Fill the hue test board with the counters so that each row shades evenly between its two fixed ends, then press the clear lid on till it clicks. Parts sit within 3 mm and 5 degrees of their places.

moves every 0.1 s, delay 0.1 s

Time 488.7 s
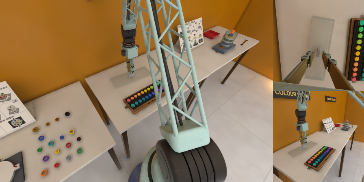C549 R488677456501600499549499413038e505497389

R501501500
hold
hold
hold
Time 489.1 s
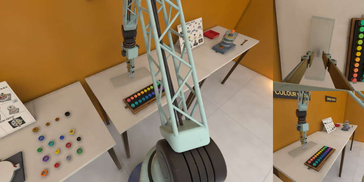C549 R489678456500600500549500413038e505497389

R500506500
R500511499500500500493
R500515500
R500514500500500500485
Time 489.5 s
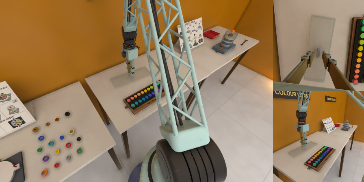C549 R489681455500600500549500413038e505498390

R500512500
R499509500
hold
R500501500
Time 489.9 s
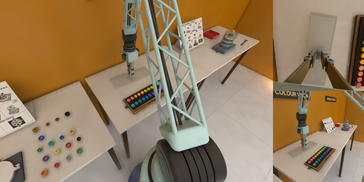C549 R488685456500600499549499413023e505502393

R501500500501500500477
hold
hold
hold
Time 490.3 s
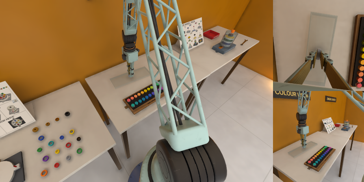C549 R489685455500600500549500413015e505502393

R500498500
R500493500
R500486499
R502478496
R507472490
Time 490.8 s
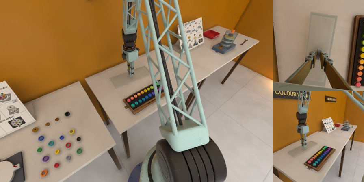C549 R489683455500600500549500413015e505500392

R515473478499499500500
R523478466499498500500
R528488459499497500500
R531495455498497499500
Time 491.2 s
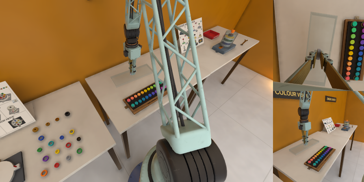C549 R494673447500600501550501413015e509489383

R532499453498497499500
R532500453497497499500
R532499453498497499500
R532500454497497499500
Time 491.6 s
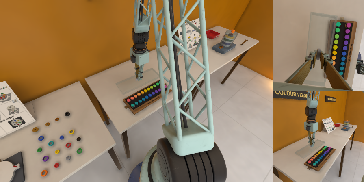C549 R507671428499600502554502416015e517480376

R529500457497497499500
R525502462
R518505472498499499500
R512506482498499499500
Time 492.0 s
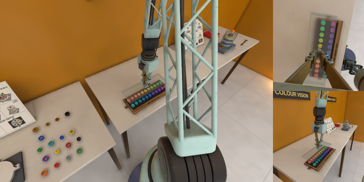C549 R520672410499600501557502418015e525475371

R506508492
R502508497
R500506500
R500504500
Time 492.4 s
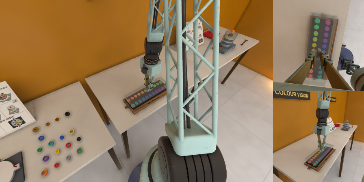C549 R523675405500600500558500418015e526477373

hold
hold
hold
hold
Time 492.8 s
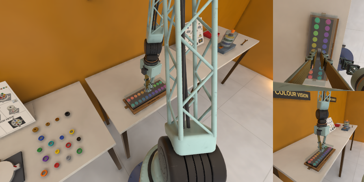C549 R523676405500600500558500419015e526478374

R500504500
R500508500
R500510500
R500508500
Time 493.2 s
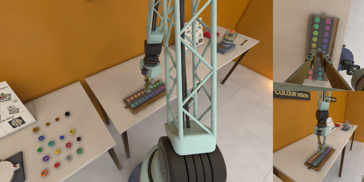C549 R523678405500600500558500419015e526479376

R500507500
R500507500
R500507500
R500506500
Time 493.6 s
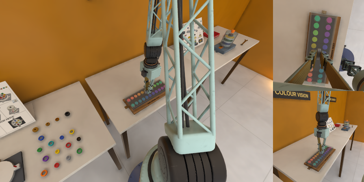C549 R523682405500600500558500419015e526482379

R500506500500500500500
hold
hold
R500501500
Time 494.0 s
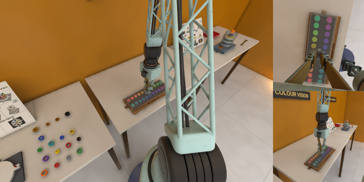C549 R523682405500600500558500419015e526482379

R500498500
R500497500
hold
hold
R500499500500500500515
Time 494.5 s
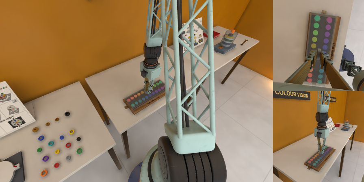C549 R523682405500600500558500419015e525482379

R500500500500500500535
hold
hold
hold
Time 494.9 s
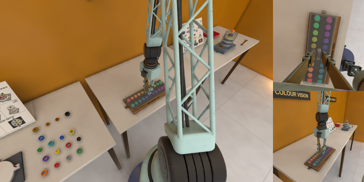C549 R523682405500600500558500419038e525482379

hold
hold
R500498500
R500491500
R500481500
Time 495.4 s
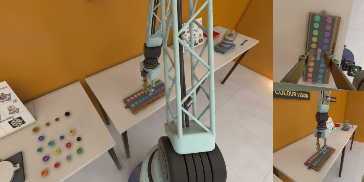C549 R523682405500600500558500419051e525482379

R500467500
R500456500
R500448499
R500447500
